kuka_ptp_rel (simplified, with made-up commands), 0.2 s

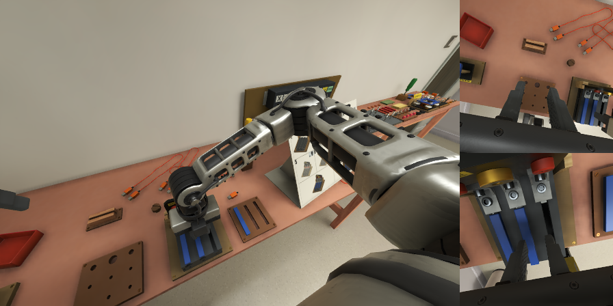R joints 88 20 -112 114 -101 71 -83, 325 -35 86, 0 0 -100, 0 -100 0, 27. L joints 125 69 -106 132 -90 84 -118, 388 250 311, 38 0 -92, 0 -100 0, 34. Torso joints 476. Base. Camera 118 -34 539, 70 -31 -64, -41 -91 0

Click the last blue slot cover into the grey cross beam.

R: PTP_REL {A1 1.16, A2 7.29, A3 -1.41, A4 3.63, A5 -0.80, A6 -0.70, A7 -3.65}
